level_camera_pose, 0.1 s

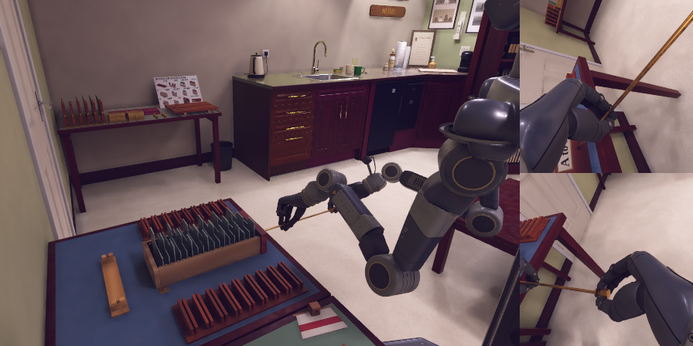R 271 578 1035, -62 57 -54, -49 25 84, 8, tips 15 34 124, 23 57 125, 6 58 125, -10 43 56, -22 42 51. L 90 588 928, -37 91 -21, 50 0 -87, 0, tips 15 -45 123, 24 -51 125, 6 -50 124, -10 -43 56, -22 -42 51. Base. Camera 600, 0 39 92, 100 -1 0
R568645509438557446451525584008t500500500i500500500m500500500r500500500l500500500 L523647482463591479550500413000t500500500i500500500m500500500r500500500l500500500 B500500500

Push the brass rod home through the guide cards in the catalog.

R566644508438557446451525584000t500518493i499492497m499491496 L521647481t502486493i498506498m499506497l501500500
